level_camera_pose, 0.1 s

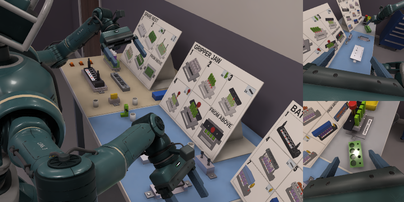R 113 584 599, 53 78 -33, -53 1 -85, 90. L -67 430 1144, 52 52 -68, -82 9 -56, 110. Base. Camera 692, 1 46 89, 100 -3 0
R528646400553578467447501415090 L483607536552552432418509444110 B500500500

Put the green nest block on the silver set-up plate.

R531653399551577463440501420090
